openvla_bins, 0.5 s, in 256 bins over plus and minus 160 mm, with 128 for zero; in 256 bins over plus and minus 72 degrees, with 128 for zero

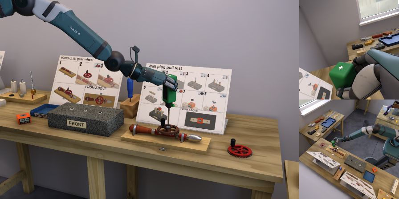R 78 -55 1143, 59 35 73, 70 24 -67, 36, tips 17 20 124, 22 72 125, 5 71 125. Base. Camera 557, 0 -95 -32

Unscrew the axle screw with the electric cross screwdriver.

128 127 128 128 128 128 56 128 128 128 128 128 128 128 128 128 128 128 128
